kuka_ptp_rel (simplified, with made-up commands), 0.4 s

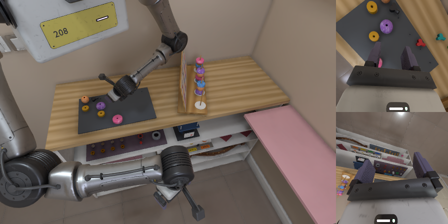R joints 43 14 -63 82 44 -93 55, 506 -43 1081, 0 0 -100, 0 -100 0, 94. L joints -3 36 -87 114 42 -72 91, -78 87 971, -65 -18 -74, -26 97 0, 51. Torso joints 662. Base. Camera 630 -195 1679, -46 45 -76, 69 73 1

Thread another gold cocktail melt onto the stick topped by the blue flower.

R: PTP_REL {A1 0.02, A2 -0.10, A3 -0.01, A4 -0.11, A5 -0.02, A6 0.05, A7 0.00}
L: PTP_REL {A1 -2.11, A2 -11.77, A3 -2.32, A4 -12.38, A5 -3.67, A6 0.49, A7 0.18}
